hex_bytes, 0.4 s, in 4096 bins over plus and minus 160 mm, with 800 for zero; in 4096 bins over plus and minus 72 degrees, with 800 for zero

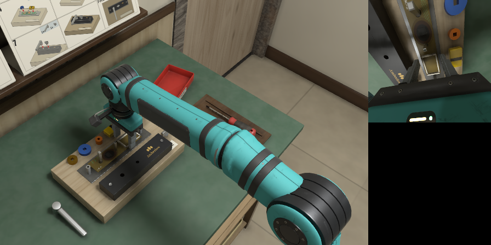R -107 914 722, 0 100 0, -77 0 64, 52. Base. Camera 992, 6 75 66, 100 -8 0

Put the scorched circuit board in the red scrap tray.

801801823800800800996800800800
